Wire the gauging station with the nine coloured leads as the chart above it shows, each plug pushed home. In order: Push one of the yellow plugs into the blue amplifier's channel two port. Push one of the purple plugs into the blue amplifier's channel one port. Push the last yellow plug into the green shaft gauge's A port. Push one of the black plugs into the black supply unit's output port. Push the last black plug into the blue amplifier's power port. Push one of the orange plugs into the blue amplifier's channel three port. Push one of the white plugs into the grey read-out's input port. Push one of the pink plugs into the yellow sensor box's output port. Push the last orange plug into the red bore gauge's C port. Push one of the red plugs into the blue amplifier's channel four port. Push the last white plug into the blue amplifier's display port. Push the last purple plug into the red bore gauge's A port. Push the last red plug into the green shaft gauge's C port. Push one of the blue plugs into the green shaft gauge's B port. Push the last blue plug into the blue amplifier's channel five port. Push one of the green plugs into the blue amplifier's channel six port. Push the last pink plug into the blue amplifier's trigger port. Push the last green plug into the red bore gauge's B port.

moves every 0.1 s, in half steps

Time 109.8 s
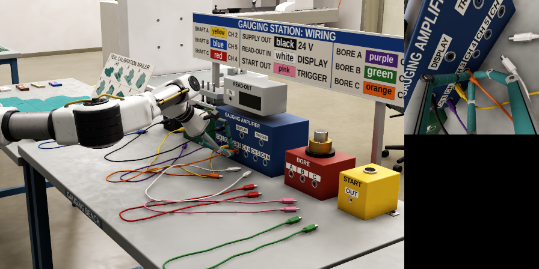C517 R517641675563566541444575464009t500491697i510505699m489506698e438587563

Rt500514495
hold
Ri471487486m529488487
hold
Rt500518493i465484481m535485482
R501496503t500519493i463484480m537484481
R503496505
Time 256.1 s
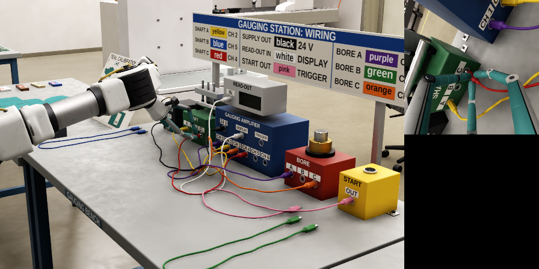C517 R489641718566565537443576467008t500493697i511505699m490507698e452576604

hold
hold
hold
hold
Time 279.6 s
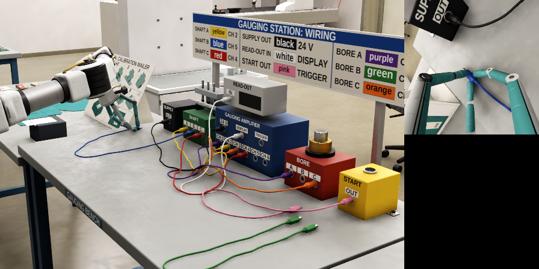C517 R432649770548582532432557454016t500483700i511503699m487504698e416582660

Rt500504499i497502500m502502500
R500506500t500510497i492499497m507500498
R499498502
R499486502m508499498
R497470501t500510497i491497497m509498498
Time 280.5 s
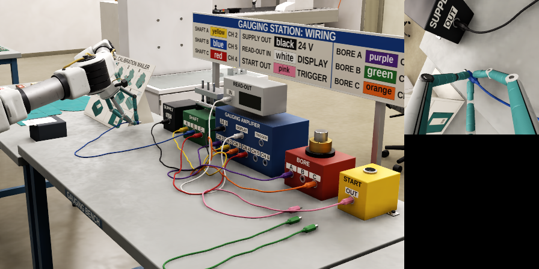C517 R432643770547582532432557454010t500489698i510503698m488504698e415578660

Rt500506498i482493493m517494494
R498492499
Rm518495494
Rm518496493
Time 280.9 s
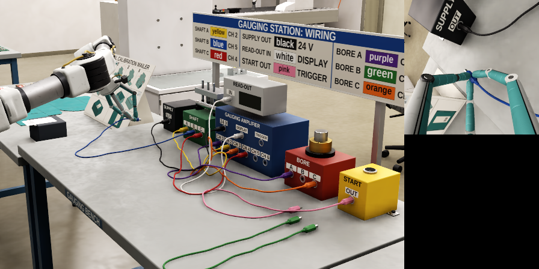C517 R432640770547582532432557454008t500491697i510503698m488503698e415577660

Rt500504499i482494493
Ri481494492m518496493
hold
Ri481495492m519496493
hold
Ri481496493m519497493
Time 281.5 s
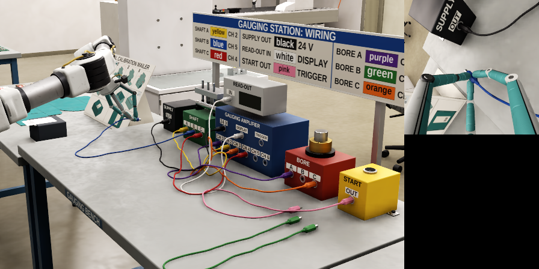C517 R432640770547582532432557454008t500491697i510503698m489503698e415577660

hold
Ri481496493m518498493
R498498499t500503500i481497493
Rt500502500m519497493
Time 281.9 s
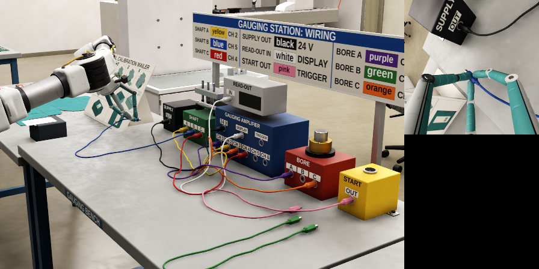C517 R432640770547582532432557454008t500492697i510504698m489505698e415577660

R499494489t500506498i474492488m526493489
R504486470t500507497i473491487m527493488
R508474444503500499500i472491487m528493488e533476450
R513464418503500497500t500506498i473493488
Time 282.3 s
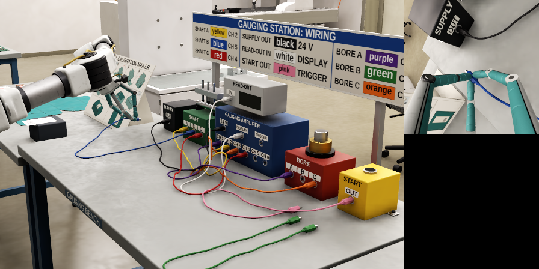C517 R432639768547582532432557454007t500493697i510504698m489504698e418575656

R518460394i474494489m526494489
R522460377501502496500t500505499m526495490
R528462366501502496500m527495489
R530468360501502496500i473494489
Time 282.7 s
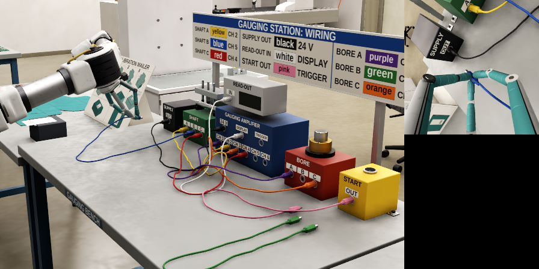C517 R436633751549580534433560455007t500493697i510504698m489505698e427569639

R532470359501502496500
R532474359501502496500t500504498i473494488
R534476360501502496500t500503499e530490358
R534478360m527495489e523494356
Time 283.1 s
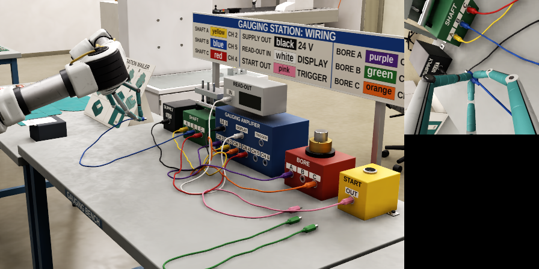C517 R442628726552578535435562457007t500493697i510504698m489505698e434567617

R536480360501500496500i472494488e513496353
R538482361501500496500
R542482362501502496500t500503500
R543480365501502496500
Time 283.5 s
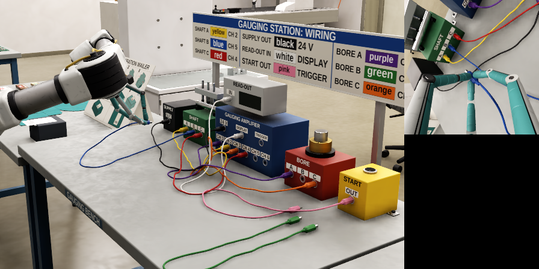C517 R448625706553577536436564458007t500493697i510504698m489505698e435566592

R547480366501502496500i472495488
R552482368m528495489e471524347
R557482367501502496500t500502499
R563482369501502496500i471495488
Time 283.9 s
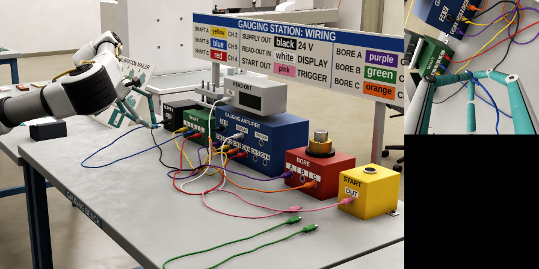C517 R458622681555575537437566459007t500493698i510505698m489505698e432570567

R566484372502502494500
R571486374
R575486377502500494500i471495487e437544380
R580488379
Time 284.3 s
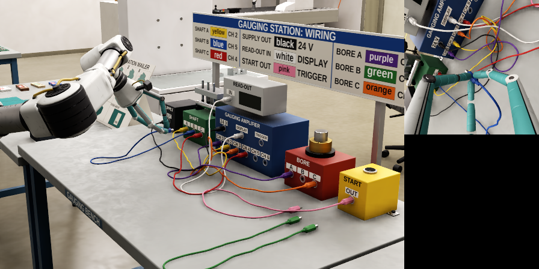C517 R470620661557573537438568460007t500493697i509505698m489505698e423577546

R585492385502500494500
R591498391502502494500
R602506403504502495500
R612514417504502495500
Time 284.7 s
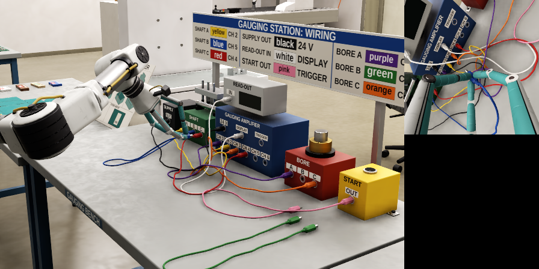C517 R485619643559571538440570462007t500493697i509505698m489505698e414584533

R621526439
R627540466502502494500e509518505
R623552499502502494500
R613562535503502492500
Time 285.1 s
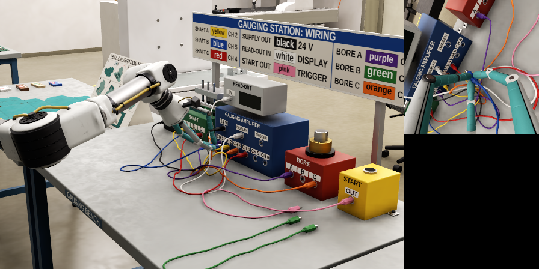C517 R503624636560570539441572463007t500493697i509505698m489505698e415587533

R594566559
R576566570502502494500
R556554565504500495500
R539540555504500495500
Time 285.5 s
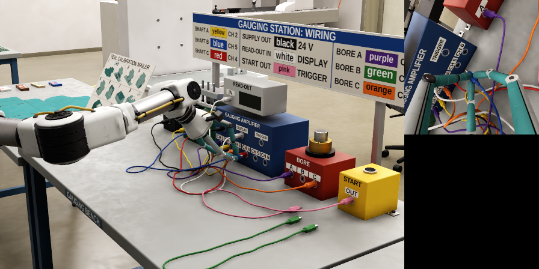C517 R520636645562568539443574464007t500493697i509505698m489505698e423589543

R523526539504500495500t500513494i476487489m523488490e523506533
R513518525
R506506515
Rt500511496
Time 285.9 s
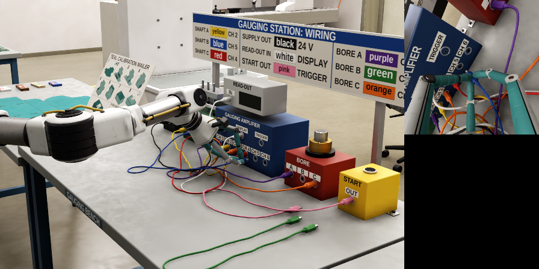C517 R523640650563566540444575465005t500495696i510504698m489504698e426590547

R499498504
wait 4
R495496503
hold
hold
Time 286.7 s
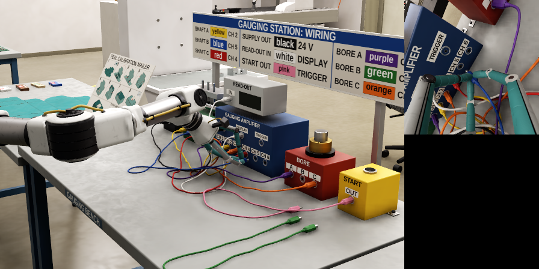C517 R524640650564566540444575466005t500495696i510504698m489504698e426590548

hold
hold
R501498504501500496500
R504498508502498494500
R507500511504498493500
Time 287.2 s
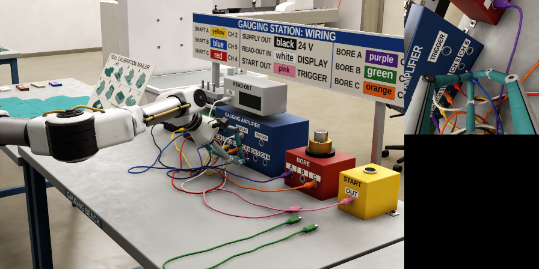C517 R524640651565564541446577466005t500495696i510504698m489504698e427590548

R511498512504498493500
R519500519
R526502523
R523504525
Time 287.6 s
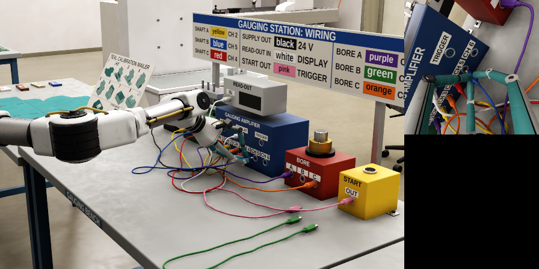C517 R528640654566562543448578467005t500495696i510504698m489504698e428591550

R516504516
R507500511
R504496506
R506496508
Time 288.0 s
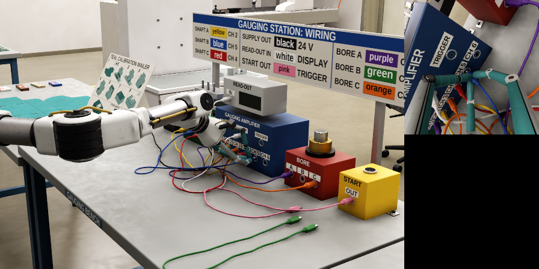C517 R530641655566562543448578467005t500496696i510504698m489504698e429591552

R506496508
hold
hold
hold
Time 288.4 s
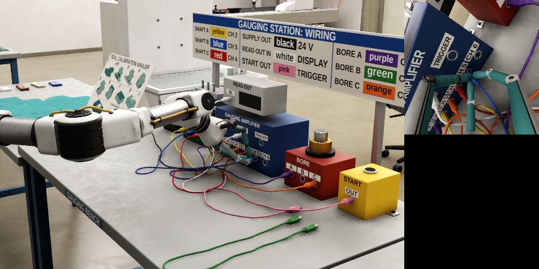C517 R530641656566562543448578467005t500496696i510504698m489505698e430591553

R501496504
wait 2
R503496505
R504496508
R506496508
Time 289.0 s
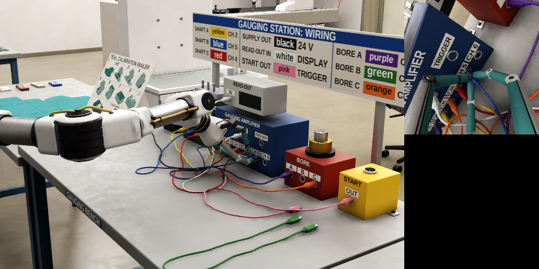C517 R530641656566562543448578467005t500496696i510504698m489505698e430591553

R506496508
R506496508
R506496508
hold
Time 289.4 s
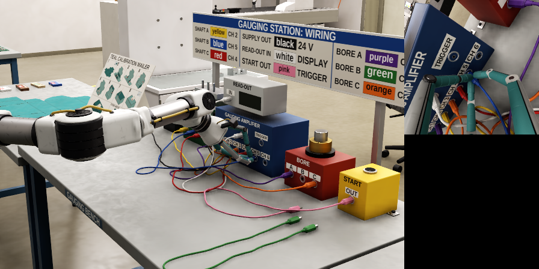C517 R531640656566562543447578467005t500497695i509505698m489505698e430591554

hold
hold
R504498508500500500500t500506498i479488491m521489492
R501500504499500502500t500497501i490495496m511495497
R497502503497500503500t500487503i502502500m499502500
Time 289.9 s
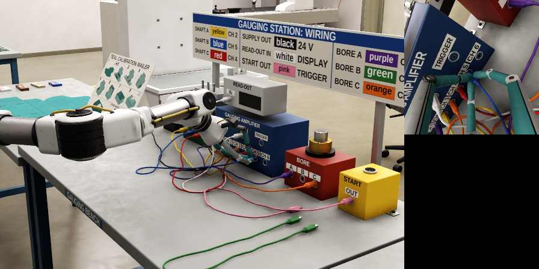C517 R531640656565563542447578466005t500497695i510505699m488505698e430591554

R494504500496500505500t500484504i507505501m495504501
R491506497494500504500t500487503i507505501m495505501
R487504494496500505500t500495501i505504501m495504501
R489502494497500503500i501501500m496503501
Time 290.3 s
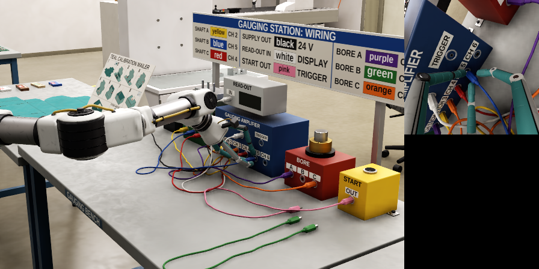C517 R530642656564565541445576465026t500480699i517510699m484509699e430591555

R492500497
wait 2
Rm500501500
hold
Rt500504500i496498500m504498500
R499498504m504497500
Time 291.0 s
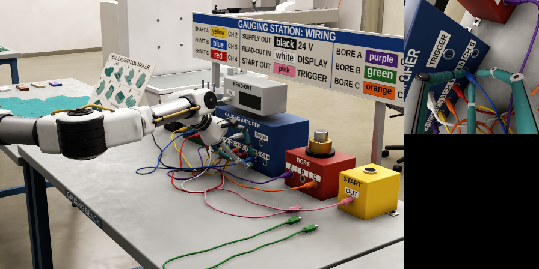C517 R529642655563566541444575464027t500481699i517510699m482510700e430591554

Rt500504500i496498500m504497500
Rt500504500i496497500m505497500
Rt500499500m505497500
Ri496497500m501500500
Rt500505499i494497498m507496497
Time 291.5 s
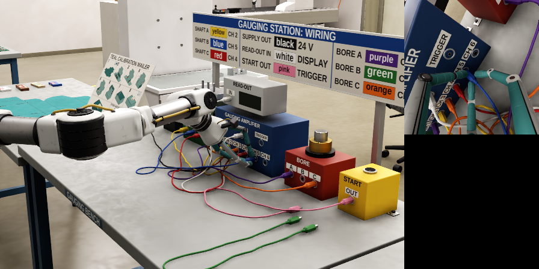C517 R530642656563566541444575464016t500483699i511506700m488507700e430591555

R499496502t500515495i484491493m517490492
R499494502t500517494i481489491m521488491
R499492502
R499490502
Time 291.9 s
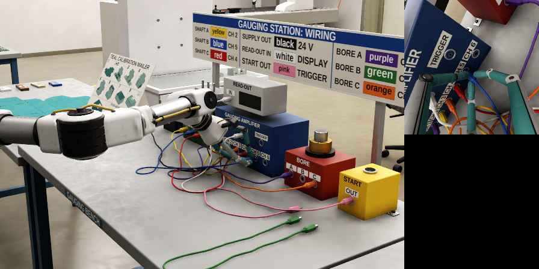C517 R530642656563566541444575464011t500489697i510505699m489506699e430591555

Rt500513496
hold
Rt500514495i479488490m522487490
Rt500516494i476487488m525485488
Rt500518494i473485487m528484487
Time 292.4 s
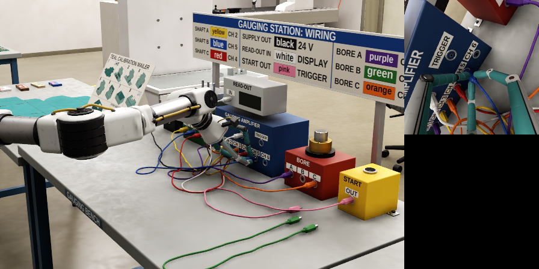C517 R530641656563566541444575464010t500490697i510505699m489506699e430591555

Rt500521492i470483484m531482484
R499498504t500523490i467481482m534480481
R501498504t500523490i466481481m535480481
R503498505
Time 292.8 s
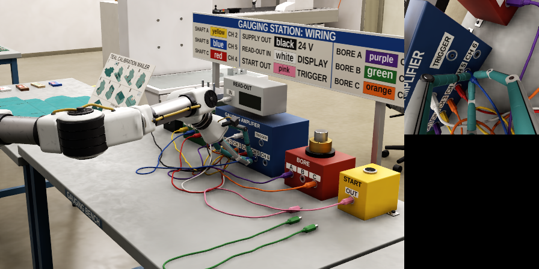C517 R530641656563566541444575464008t500492696i510506699m489506699e431591555

R504498506
R509498509
R513496513
R520496517
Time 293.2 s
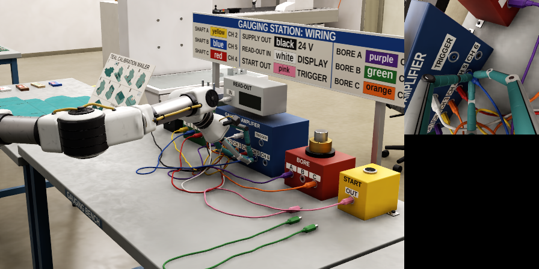C517 R531640657563566541444575464005t500497694i510505698m490506699e431591556

R522500518
R511502512
R499504504
R485506493t500501502i477495491m524492489
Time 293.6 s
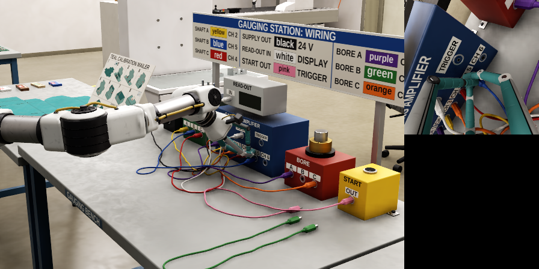C517 R533640658563566541445575464005t500510688i498488690m498497695e432591558

R485508493t500496504i489504499m518495493
R487508494t500491507i498509504m511498497
Rt500479510i508515509m498506503
Ri504513508m501504503
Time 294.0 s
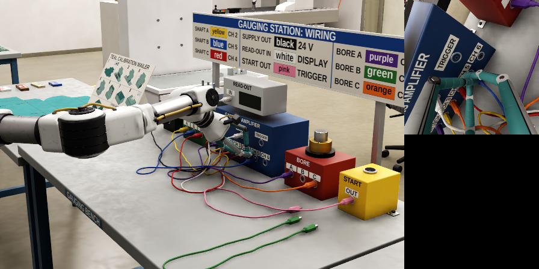C517 R531640657563566541445575464003t500507692i500489695m495498699e431591556

Ri501512507m503503502
Rm507502500
R497498501500500500500t500493504i491507499m512500496
Rt500495504i490507498m514499495
Rt500495503
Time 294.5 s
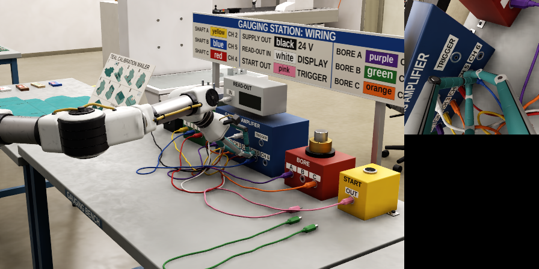C517 R531640657563566541445575465004t500506694i500488697m495496700e431591556

Rt500495503i490507498
Rt500495503m514499495
hold
Rt500493503i495503499m512499496
R496504499t500485504i504508500m502505497
R494508498t500478505i515515502m492510499
R491510495497500501500t500475505i518517502m489512499
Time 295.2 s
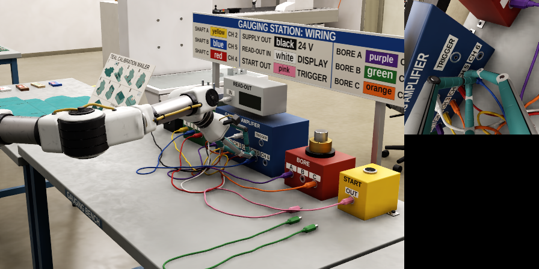C517 R531640657563566541444575465003t500503694i505489696m491498699e431591556

R489512494i514516503
R489508494t500493501i503510501m495507500
R491506497m497504500
hold
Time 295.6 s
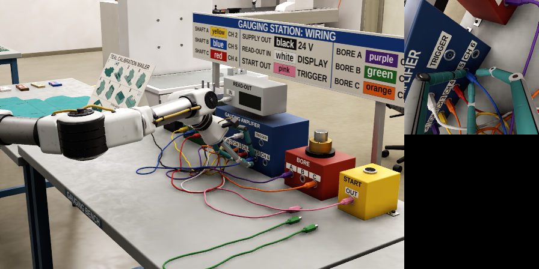C517 R530642655563567540444575464026t500481699i516509700m483510699e431591555

Rm499502501
hold
hold
Rt500504500i495497500m504498500
Rm505497500
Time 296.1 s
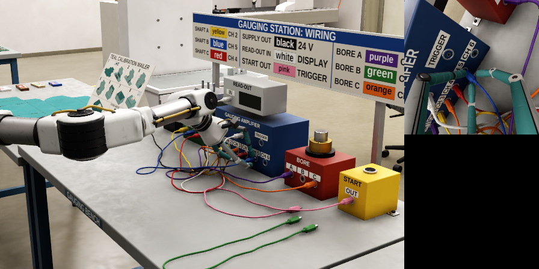C517 R530643655563567540444575464022t500482699i514508700m484510700e430591555

Rt500505500i495497500m505497500
Rt500499500i495497500m505497500
Ri495497500m505497500
Rt500502499i497498499m502498499
Rt500512497i488493495m512493495
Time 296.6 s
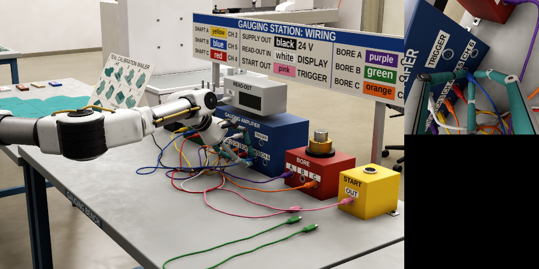C517 R530643655563567540444575464016t500483699i511506700m488507700e430591555

Rt500520493i478488489m522487489
Rt500524491i472484485m528484486
hold
hold
